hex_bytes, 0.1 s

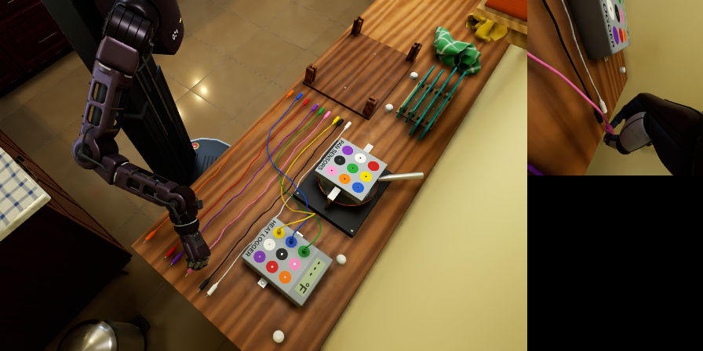R -209 879 174, -36 81 -47, 78 -2 -63, 3, tips 13 28 104, 14 51 104, 5 37 56, -8 35 49, -18 34 45. Base. Camera 942, -1 89 46, 100 2 0

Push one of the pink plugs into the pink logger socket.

80E86976F7FC8CA862FE2800800800800800800800800800800800800800800800800800800
